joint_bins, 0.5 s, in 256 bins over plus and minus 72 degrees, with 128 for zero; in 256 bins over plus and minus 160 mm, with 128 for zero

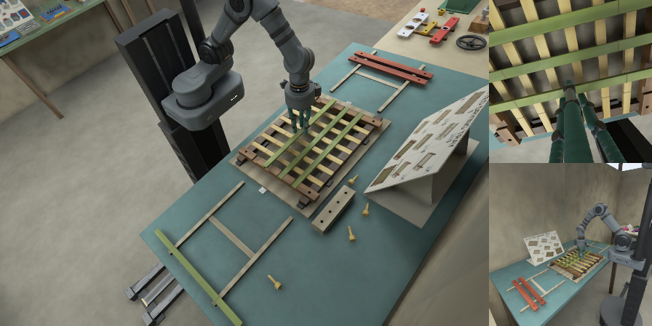R joints -93 86 35 109 -11 43 -34, 408 199 59, -1 -1 -100, 50 -87 0, 30. Torso joints 763. Base. Camera 897 -393 869, -53 33 -78, 70 69 -18

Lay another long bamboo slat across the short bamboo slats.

128 127 129 128 128 127 129 40 128 128 128 128
